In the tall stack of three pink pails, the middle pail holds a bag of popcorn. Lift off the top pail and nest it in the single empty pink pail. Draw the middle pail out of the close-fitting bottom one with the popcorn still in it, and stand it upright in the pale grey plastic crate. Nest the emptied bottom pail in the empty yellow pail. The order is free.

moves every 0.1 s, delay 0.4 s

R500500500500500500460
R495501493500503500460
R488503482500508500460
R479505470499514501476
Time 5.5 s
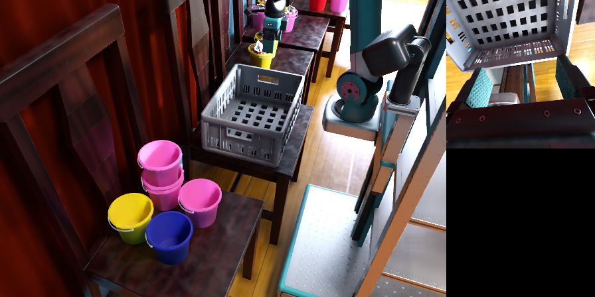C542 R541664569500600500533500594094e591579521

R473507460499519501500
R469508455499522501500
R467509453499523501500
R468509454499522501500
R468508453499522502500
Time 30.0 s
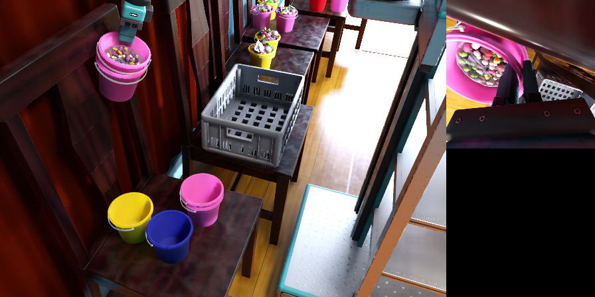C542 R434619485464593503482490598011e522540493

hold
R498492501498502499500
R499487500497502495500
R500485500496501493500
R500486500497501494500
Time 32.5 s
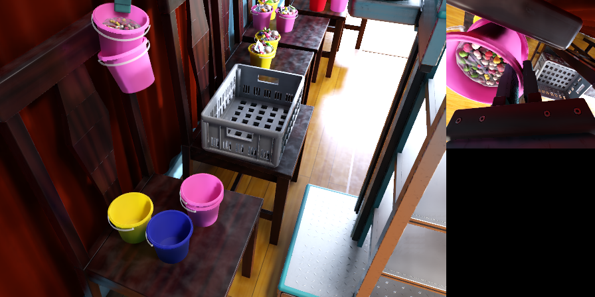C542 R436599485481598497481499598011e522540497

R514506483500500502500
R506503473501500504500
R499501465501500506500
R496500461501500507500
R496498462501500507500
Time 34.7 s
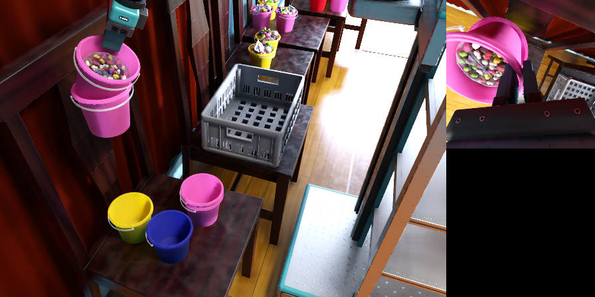C542 R438602441455589503483489598011e530541469

R500517500e500518500
R500522500e500521500
R500526500e500522500
R500523500e500521500
R500521500e500520500
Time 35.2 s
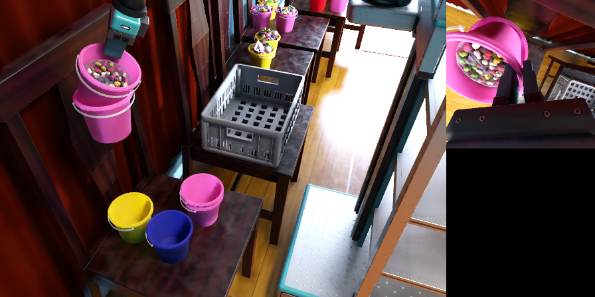C542 R438607441454589503483489598011e530545469

R500520500e500520500
R500520500e500520500
R500519499e501519500
R500518499e500518500
R500518500e500518500
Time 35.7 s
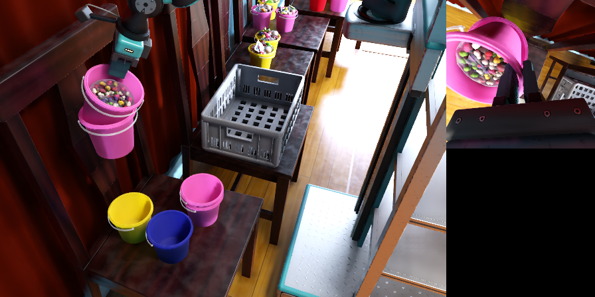C542 R438620441454589503483489598011e530556469

R500518500e501518500
R500518500e501518500
R500518500e501518500
R500518500e501518500
R500519500e500518500
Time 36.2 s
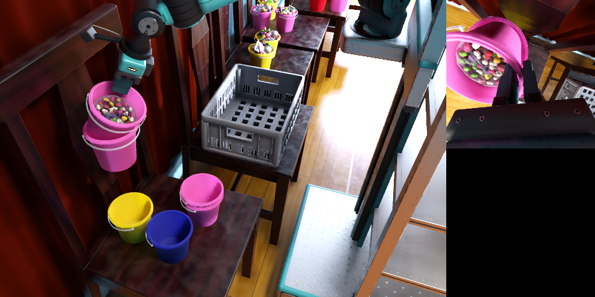C542 R438630441454589503483489598011e530567469

R500517500e501517500
R500517500e501518500
R500518500e501519500
R500520500e501520500
R500520500e500519500
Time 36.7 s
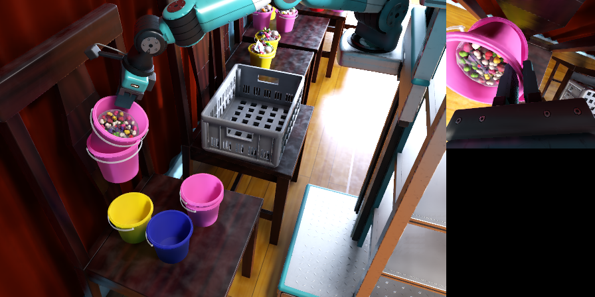C542 R438641441454589503483489598011e530577469

R500518500e500517500
R500517500e500517500
R500517500e501517500
R500517500e501518500
R500519500e501519500
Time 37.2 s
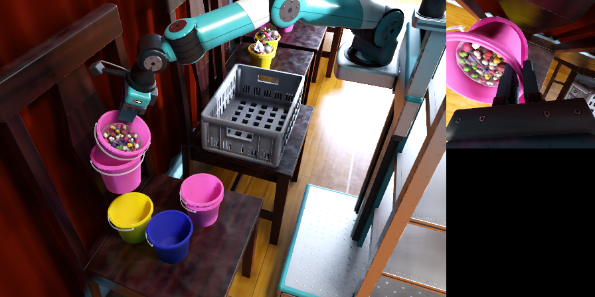C542 R438651441454589503483489598011e530588469

R500519500e501519500
R500519499e500519500
R500518499e500518500
R500516500e501517500
R500512500e501516501
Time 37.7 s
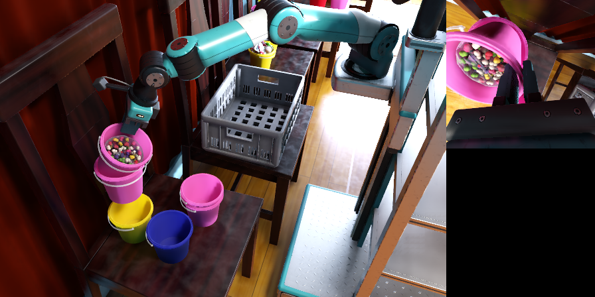C542 R438661441454589503483489598011e530598469

R500508500e501512500
R500504500e501505500
hold
R500500500
hold
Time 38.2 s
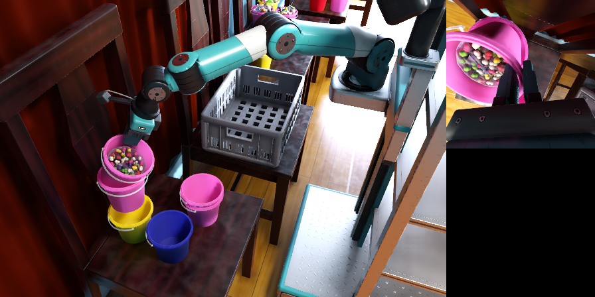C542 R438670441455589503483489598011e530608469

hold
R501511500
R501523500500500501500
R501530500
R501530500
R500529501
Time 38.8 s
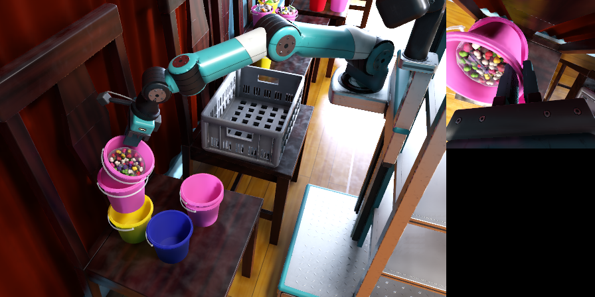C542 R438670441454589503483489598011e530609469

R499528503
R499523504
R499520505
R498517506
R498517507
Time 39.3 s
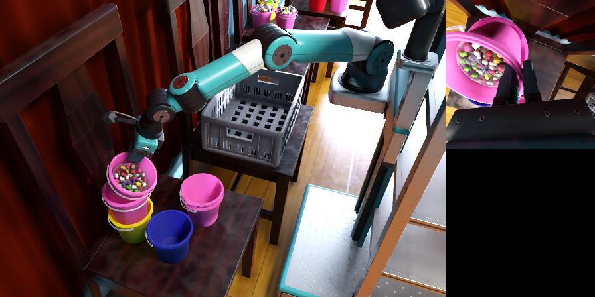C542 R438686442454589503483488598011e529615468

R498515507
R498515506
R498509503
hold
R500499500
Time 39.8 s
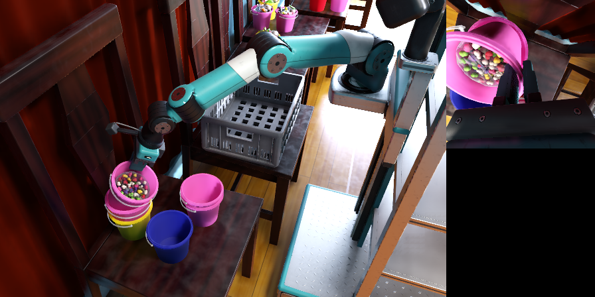C542 R437697445454589503483488598011e527621470

hold
hold
R502498499501500504500
R505497498502500508500
R506497497503500509500
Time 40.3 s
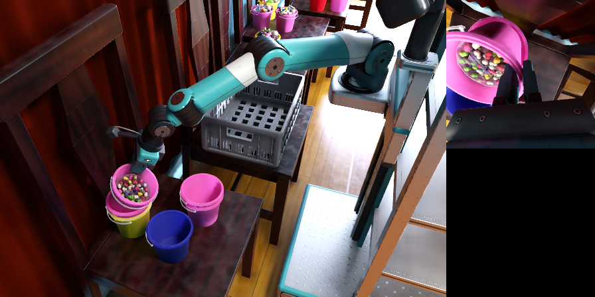C542 R437700446454589503483488598011e526624470

R505497498504500509500
R506497498504500509500
R506497498503500510500
R506498498503500509500
R506498497503500509500
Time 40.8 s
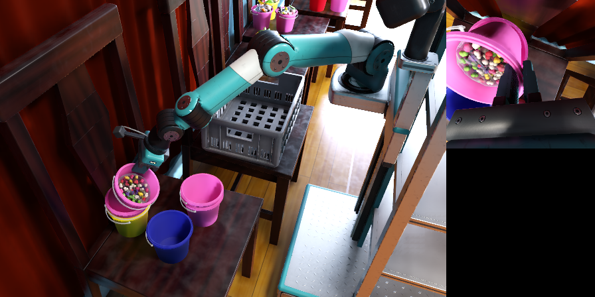C542 R438699445445583506485483597011e528619468

hold
R501500499501500502500
hold
hold
R500487501498500494500
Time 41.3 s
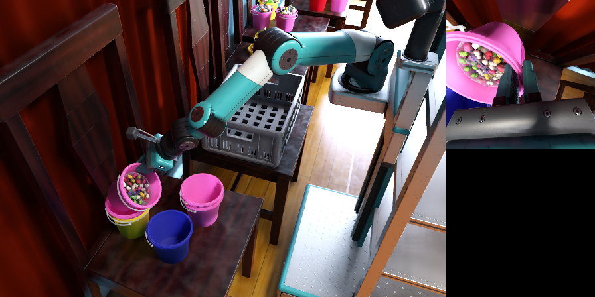C542 R442698444431572510488475596011e531615464

R501474502496500488500
R505468508494500484500
R513473517494500483500
R523478532494500482500
R532487542494500482500
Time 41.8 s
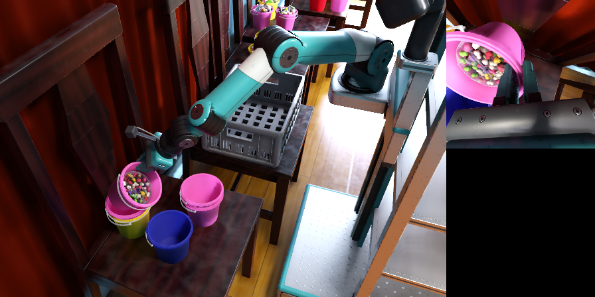C542 R442694444435576509487477597011e532614464

R536491547494500482500
R537491547494500482500
R537491549494500482500
R538492548494500483500
R539493549494500483500
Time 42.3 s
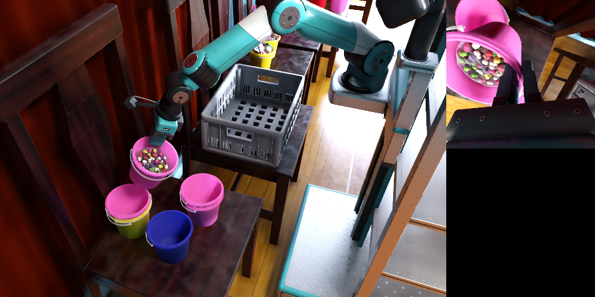C542 R452683459462593501482492598011e533596478

R539493549495500483500
R537495548496500488500
R536496548
R536497548
R536498548500500499500
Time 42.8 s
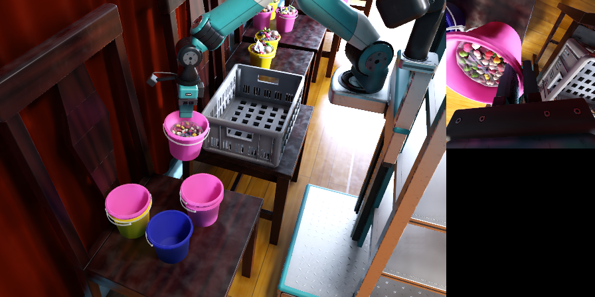C542 R472679486493599491482508598011e536582498

R537499549
R537500549
R536500549
R536500549
R536500548
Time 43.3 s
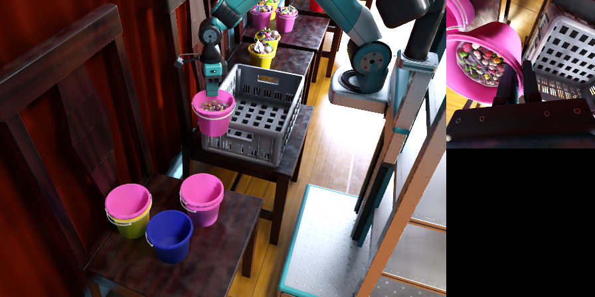C542 R491677511501599488483512598011e545573513

R535500547
R536500547
R536503547
R531514542
R526526536
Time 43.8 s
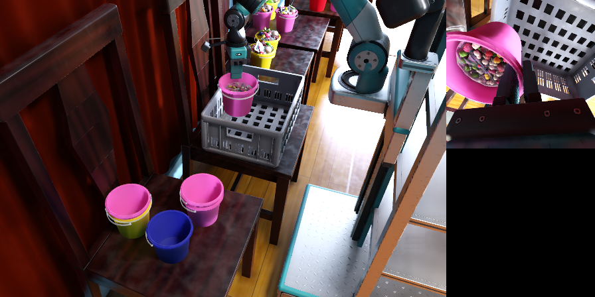C542 R510677538501599488483512598011e555567526

R517538522
R508546510
R502550503
R500550501
R500551500
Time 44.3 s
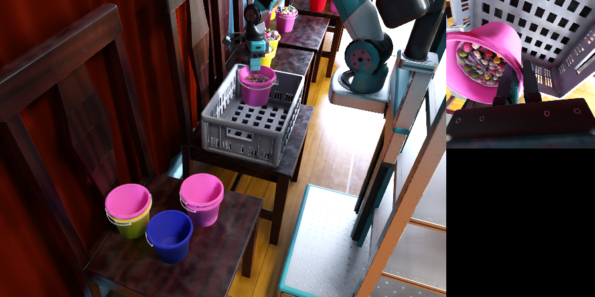C542 R526685560501599488483512598011e561569540

R500549499
R500540499
R500530500
R500515500
R500505500
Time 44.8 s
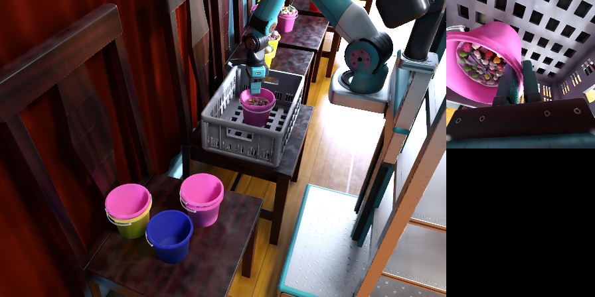C542 R528712562502599488483512598011e548586552

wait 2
R500500500
R500503500
R500505500
R500505500
R499504500
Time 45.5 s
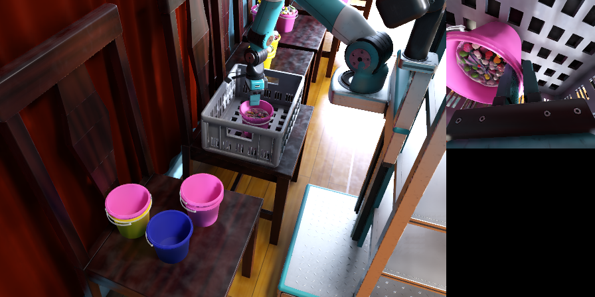C542 R527723562501599488483512598011e543598557

R499504500
R500500500
hold
hold
hold
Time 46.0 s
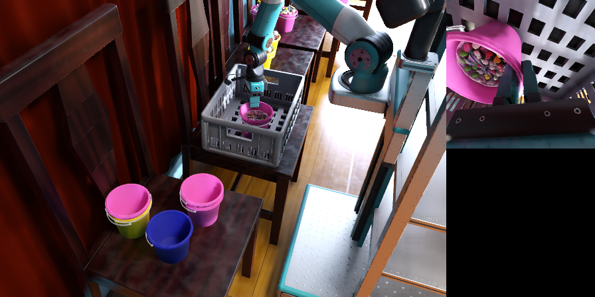C542 R527725562502599488482512598011e542600557

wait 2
R500500500501500500522
R500498500
R500489501
R501477502
R504469500
R506465498
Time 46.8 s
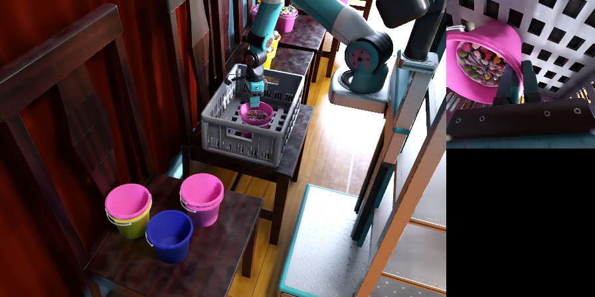C542 R527725562501599488483512598013e542599557

R510459495
R513453494
R514450493
R514453493
R511463494
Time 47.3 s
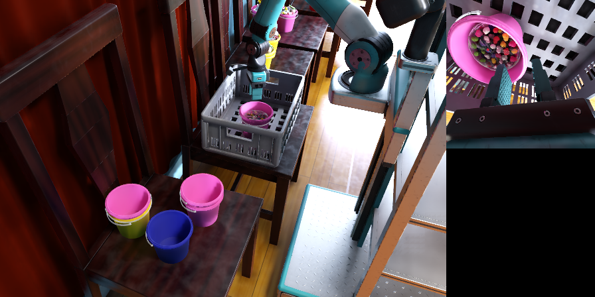C542 R529712562501599489483511598033e548588554

R508474496
R504487498
hold
hold
hold
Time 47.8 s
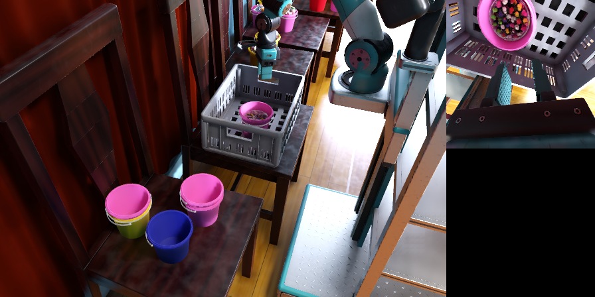C542 R536688559501599489483511598033e563569543

hold
hold
hold
hold
hold
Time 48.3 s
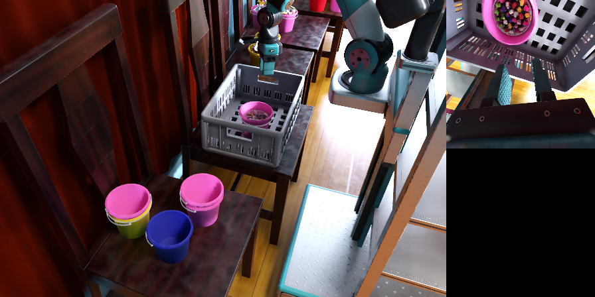C542 R537685558501599489483511598033e565566541

hold
hold
hold
hold
hold
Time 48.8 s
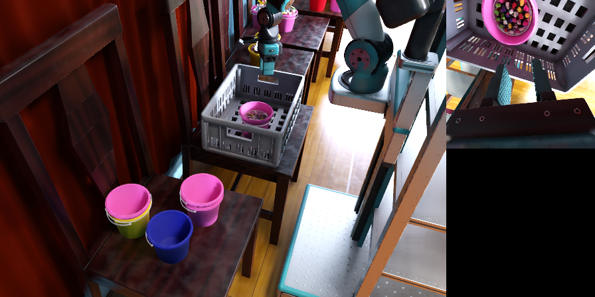C542 R537685558501599489483511598033e565566541

done
